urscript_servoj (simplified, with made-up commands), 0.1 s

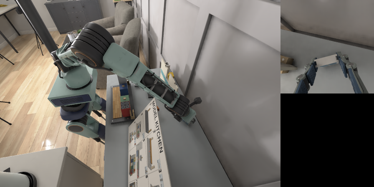R joints 54 59 28 86 11 28 100, 609 -256 63, 44 26 -86, 50 -87 0, 53. Torso joints 399. Base. Camera 314 -602 698, 7 68 -73, 99 -16 -5
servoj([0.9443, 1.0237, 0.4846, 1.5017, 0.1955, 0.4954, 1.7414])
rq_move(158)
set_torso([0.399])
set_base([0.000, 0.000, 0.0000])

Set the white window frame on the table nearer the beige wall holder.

servoj([0.9421, 1.0296, 0.4820, 1.4982, 0.1948, 0.4936, 1.7404])
rq_move(175)
